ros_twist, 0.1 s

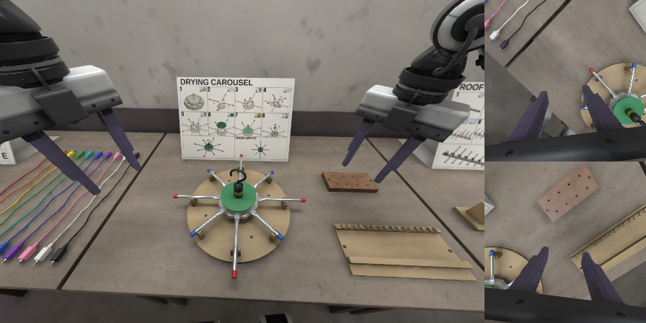R 394 -308 952, 0 0 -100, -78 -62 0, 60. L 374 216 997, 0 0 -100, 75 -66 0, 62. Base. Camera 153 -6 1220, 73 -6 -68, -8 -100 0

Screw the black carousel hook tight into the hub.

finished: true
